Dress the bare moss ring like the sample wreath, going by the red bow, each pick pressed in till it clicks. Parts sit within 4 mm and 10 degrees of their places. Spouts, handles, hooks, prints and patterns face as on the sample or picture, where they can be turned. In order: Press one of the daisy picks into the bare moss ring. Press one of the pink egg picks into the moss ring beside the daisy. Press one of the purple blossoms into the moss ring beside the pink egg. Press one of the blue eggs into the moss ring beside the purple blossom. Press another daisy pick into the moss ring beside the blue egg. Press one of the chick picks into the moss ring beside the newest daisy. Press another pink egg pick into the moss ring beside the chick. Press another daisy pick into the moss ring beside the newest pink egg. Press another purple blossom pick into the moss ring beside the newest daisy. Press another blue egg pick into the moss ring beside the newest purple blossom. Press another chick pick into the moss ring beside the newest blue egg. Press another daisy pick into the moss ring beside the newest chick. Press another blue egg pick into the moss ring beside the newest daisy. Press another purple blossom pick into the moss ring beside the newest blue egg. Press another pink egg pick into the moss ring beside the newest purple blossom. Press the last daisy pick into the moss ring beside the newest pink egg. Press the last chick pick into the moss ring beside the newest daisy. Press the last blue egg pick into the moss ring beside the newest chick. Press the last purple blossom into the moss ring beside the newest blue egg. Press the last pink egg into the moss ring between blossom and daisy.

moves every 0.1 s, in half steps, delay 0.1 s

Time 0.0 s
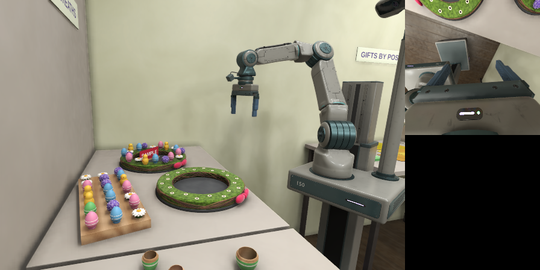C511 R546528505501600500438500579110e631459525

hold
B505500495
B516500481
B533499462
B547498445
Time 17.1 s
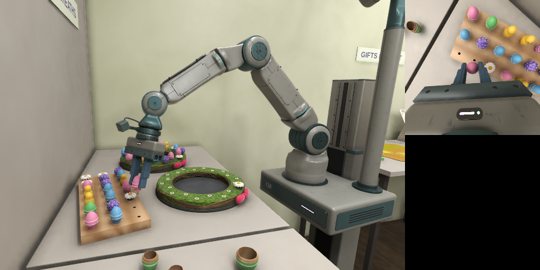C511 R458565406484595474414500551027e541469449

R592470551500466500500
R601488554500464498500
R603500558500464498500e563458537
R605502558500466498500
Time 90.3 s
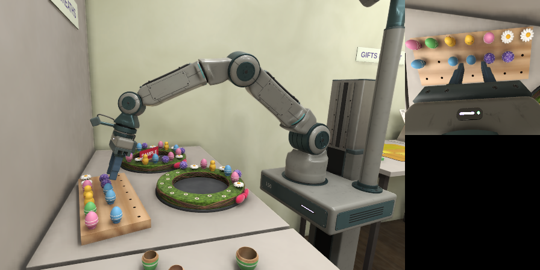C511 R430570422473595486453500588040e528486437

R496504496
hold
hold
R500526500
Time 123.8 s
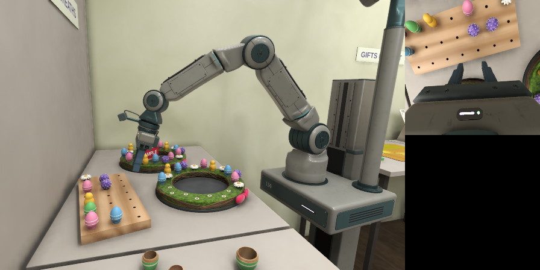C511 R442568437471595492475500597043e539473440

R410514483500534502500
R435520487500526502500
R459520493500516502500
R482512497500508502500
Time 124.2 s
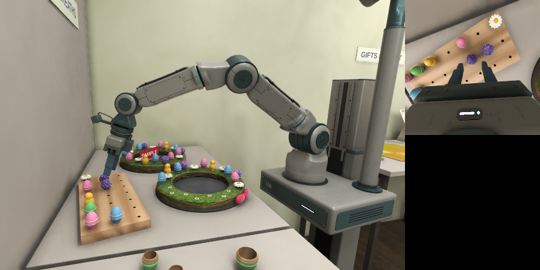C511 R424570433470595500499500600043e527490433

hold
hold
hold
R498528502
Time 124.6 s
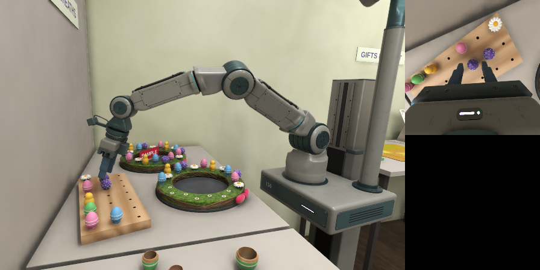C511 R422572433469595501502499600043e525493432

R498552502
R500558502
R500538498
R502518500
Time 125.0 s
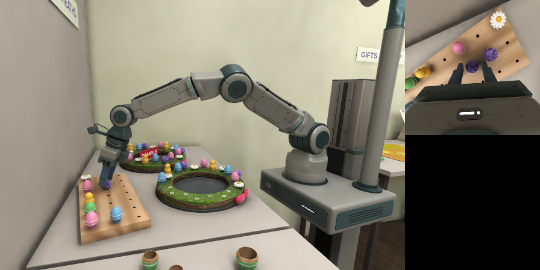C511 R421581433469595501502499600043e523497432

hold
hold
R500498500500500500473
hold
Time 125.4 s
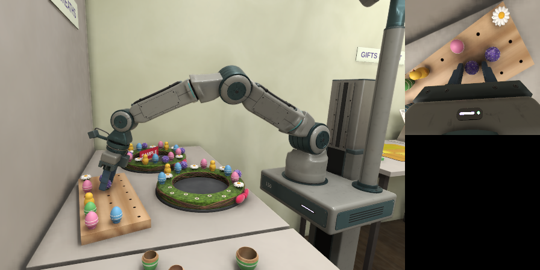C511 R421582433469595501502499600038e523497432

hold
R500500500
R500496500
R500478500
R502454500
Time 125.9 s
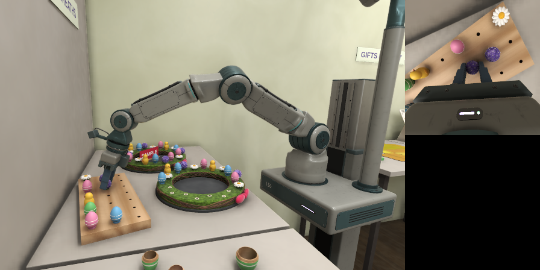C511 R421582433469595501502499600029e523497432

R512428499
R528416500
R558424501
R587444503
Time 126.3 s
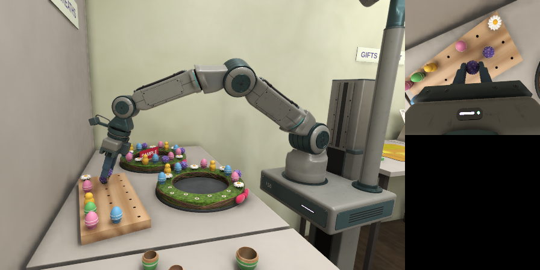C511 R424569433469595501502500600029e527490432

R606470502
R617490503
R621500503
R621502503e587438503
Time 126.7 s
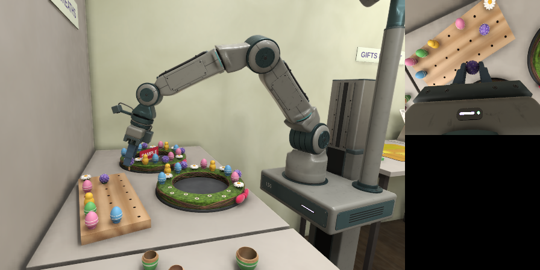C511 R444562434468595501502500600029e544472432

R613506503
R600516502
R574534502
R550550502
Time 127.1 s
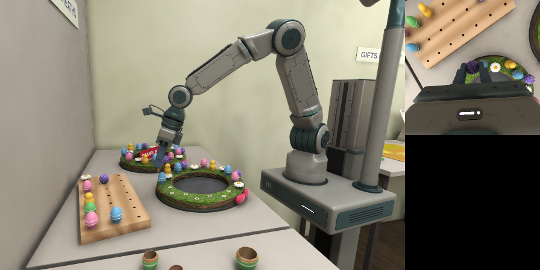C511 R467563434469595501502500600029e560461434

R526552500
R510540501
R502520502
hold
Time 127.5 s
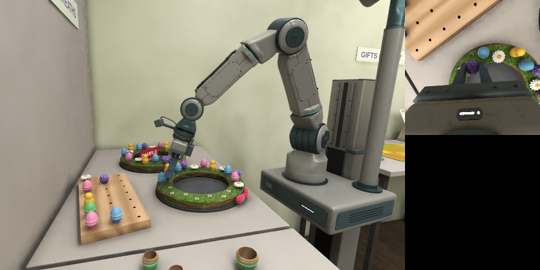C511 R474573434469595501502500600029e560461433

hold
hold
R498506498
R500514498
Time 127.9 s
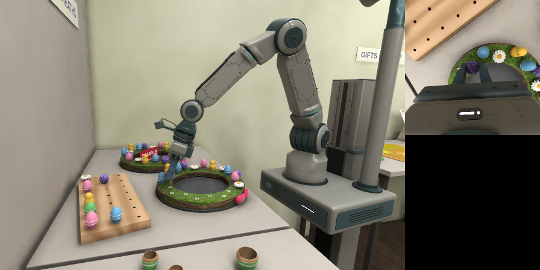C511 R474574434469595501502500600029e559461433

R500522498
R500522500
R500516500
hold
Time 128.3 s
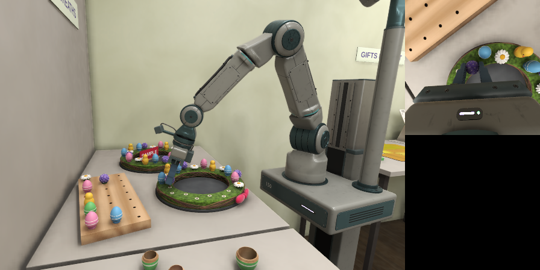C511 R474578434469595501502500600029e558463433

R500500500
hold
R500500500
R500510500
R500520500
R500530500
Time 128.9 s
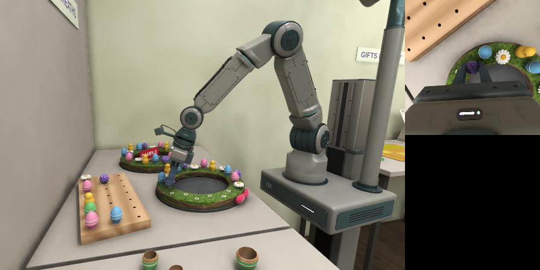C511 R474579434469595501502500600029e557463432

R500530500
R500532500500500498500
hold
hold
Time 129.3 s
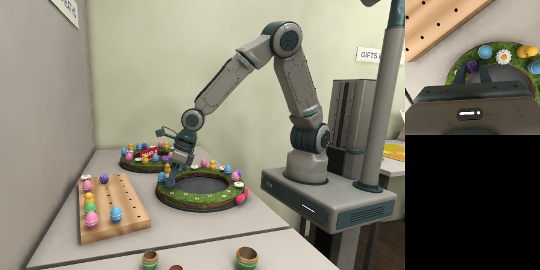C511 R474580434468595501502500600029e556464433

R500514500
R500498500
R500496500
R500494500
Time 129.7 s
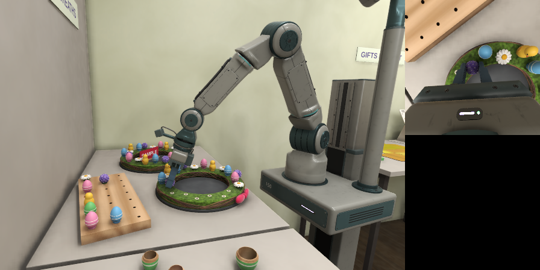C511 R474580434469595501502500600029e556463433

hold
hold
R500494500500500500511
hold
hold
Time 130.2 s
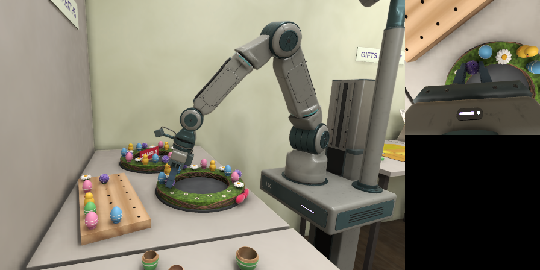C511 R474580434469595501502500600037e556463433

hold
R500490500
R500466500
R498448498
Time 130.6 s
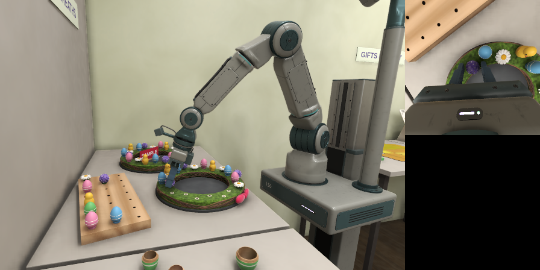C511 R474578434469595501502500600040e558462433

R496442494
R486458479500502500500
R470478456
R453498436500502500500
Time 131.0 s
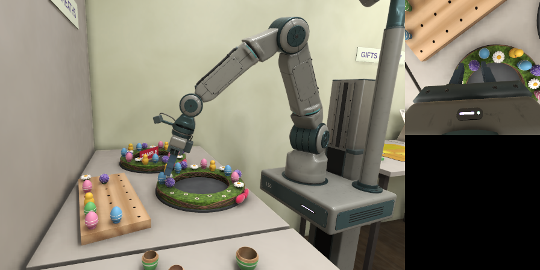C511 R473568432469595501503500600040e562460433

R441502418500504500500e467544440
R437502409500504500500
R434500405500504500500
R433500409500504500500
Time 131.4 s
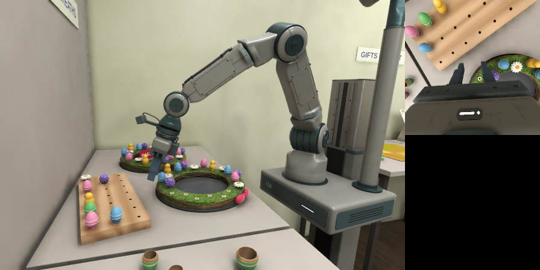C511 R460568414470595502505500600040e554471420

R433500409
R434502407500504502500
R435502409498504502500
R437504413498504500500
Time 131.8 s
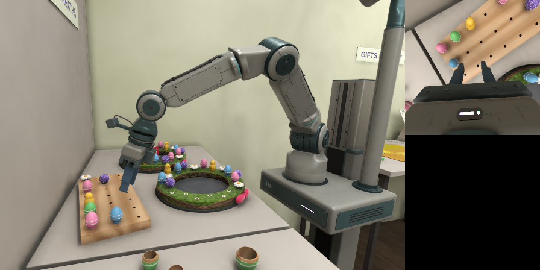C511 R448568398470595503508499600040e547482413

R442508422
R455516435500502500500
R468520456
R482516475498502502500
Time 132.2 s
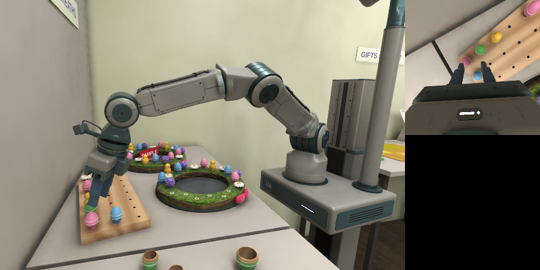C511 R436570382470595504510499599040e536499408

hold
hold
hold
hold
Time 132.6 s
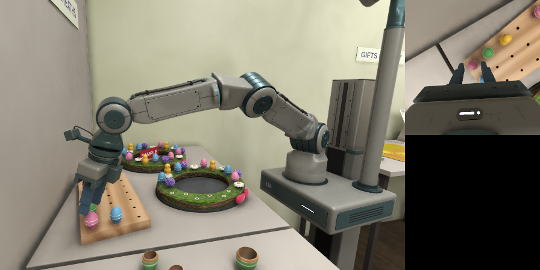C511 R434572379470595504511500599040e534504407

R500526500
R500550500
R500554500
R500536500
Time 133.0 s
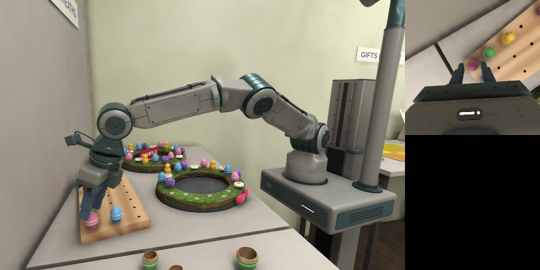C511 R434578379470595504511500599040e533506406

R502516500
R500508500
hold
R500500502500500500475
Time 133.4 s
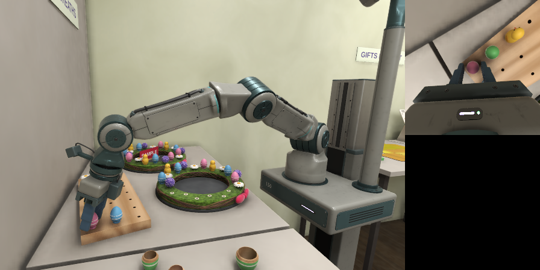C511 R434582379469595503511500599040e533507406

hold
hold
hold
R500496500
R500478500
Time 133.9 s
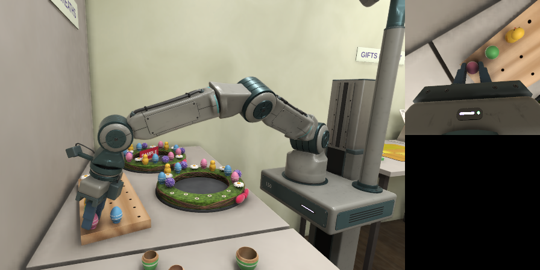C511 R434582379469595503511500599027e533507406

R500454502
R507428509500504500500
R518414521500508500500
R539422541500514500500e548426502
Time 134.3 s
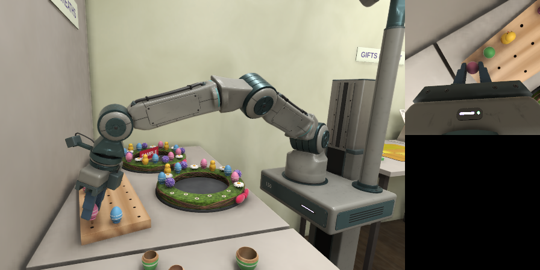C511 R434574380469595504512500599027e534503407

R557444560500518500500
R572470573500522500500
R577488580502522498500
R579500584502522498500
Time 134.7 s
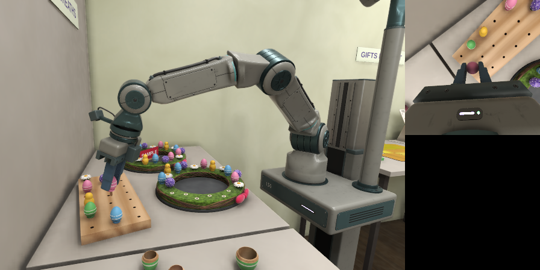C511 R447561392470595507526501597027e550483409

R579502584502522498500
R581500584500522500500
R579500584500520500500
R574506578500520500500e552460518
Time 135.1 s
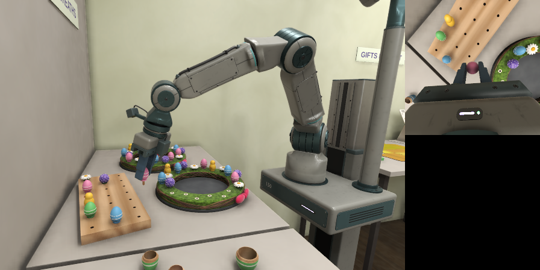C511 R463561409471595512540501592027e562470414

R566516569502520498500
R548534550502516498500
R531548536500510500500
R516550521500506500500
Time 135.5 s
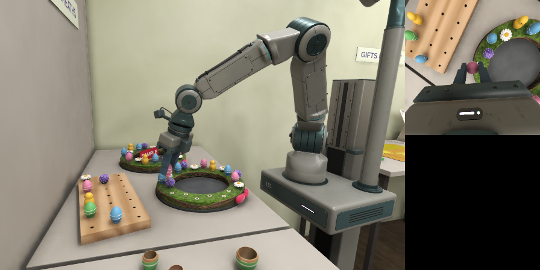C511 R475565421474595515550500587027e568466415

R509538507
R502520502
R500508500
hold
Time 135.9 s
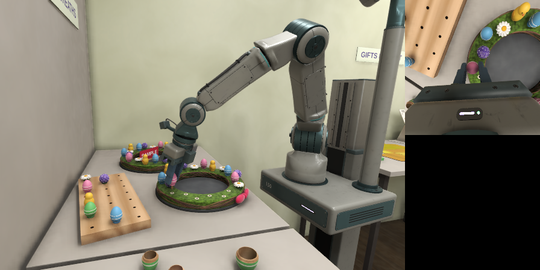C511 R477573424474595516553500585027e566468414

hold
R500506500
R500514500
R500522500
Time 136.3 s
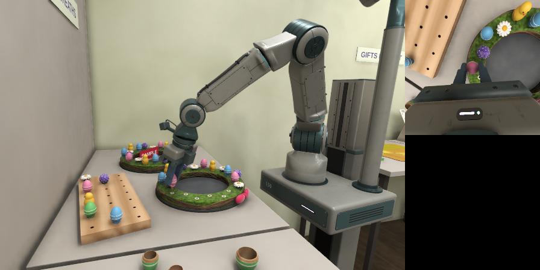C511 R477574424474595516552500585027e566468414

R500522500
R500514500
hold
hold
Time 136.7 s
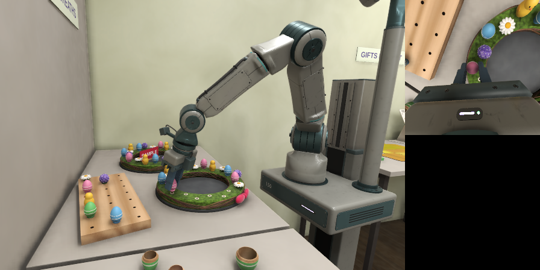C511 R477577424474595516552500585027e564470413

hold
R500510500
R500522500
R500530500
R502530500
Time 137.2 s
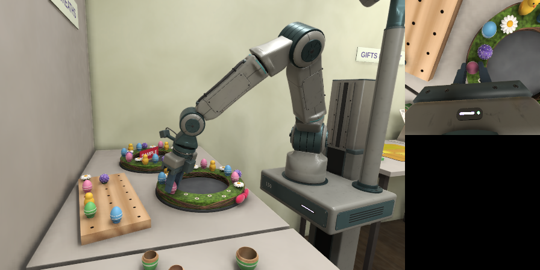C511 R477580424473595516552501585027e563471412

R502530500
hold
hold
R502512500
R502498500
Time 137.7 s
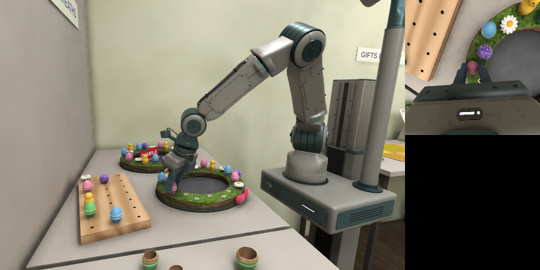C511 R477580424472595516552501585027e563471412

R502494500
hold
hold
R500494500502500500511
